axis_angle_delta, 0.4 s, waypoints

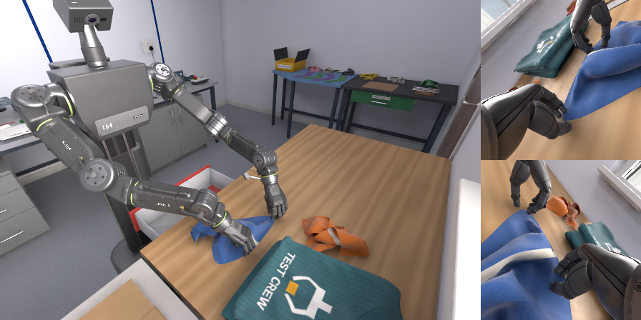R 660 20 795, 0 0 -100, 87 50 0, 16, tips 13 25 104, 18 53 105, 3 55 106, -11 54 102, -23 55 92. L 660 196 795, 0 0 -100, -87 50 0, 16, tips 13 -25 105, 18 -54 105, 3 -53 105, -11 -54 102, -23 -56 91. Base. Camera 964 -322 1412, -55 64 -54, 77 64 -3

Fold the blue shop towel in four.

right position: -0.4 -1.2 4.9; rotation: -0.02 0.01 -1.00 6.0; gripper: 2.8; thumb: 0.0 -0.6 0.0; index: 0.0 0.7 0.0; middle: 0.1 0.5 0.0; ring: 0.0 0.6 0.0; little: 0.0 0.7 0.0
left position: -0.3 0.7 4.9; rotation: 0.05 0.00 1.00 6.0; gripper: 2.8; thumb: 0.0 0.7 0.0; index: 0.0 -0.6 0.0; middle: 0.0 -0.6 0.0; ring: 0.0 -0.7 0.0; little: 0.0 -0.7 0.0
base: 0.0 0.0 0.0
